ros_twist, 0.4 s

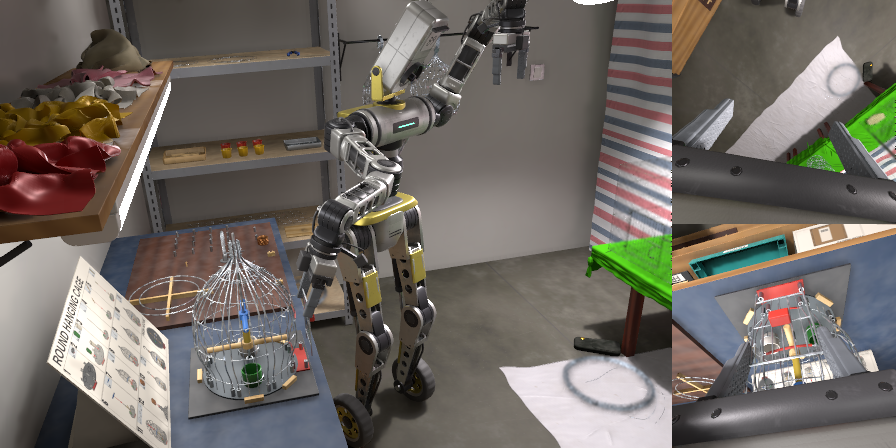R 402 -660 156, -19 -33 -93, 87 -49 -1, 73. L 379 135 531, 0 0 -100, 0 100 0, 110. Base. Camera 1285 -1311 791, -70 60 -38, 67 74 -6

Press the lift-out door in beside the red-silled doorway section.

right_twist: {linear: {x: -0.006, y: -0.016, z: -0.003}, angular: {x: 0.00, y: 0.00, z: 0.00}}
right_gripper: {position: 0.063}
left_twist: {linear: {x: 0.000, y: 0.000, z: 0.000}, angular: {x: 0.00, y: 0.00, z: 0.00}}
left_gripper: {position: 0.110}
cmd_vel: {linear: {x: 0.000, y: 0.000}, angular: {z: 0.000}}
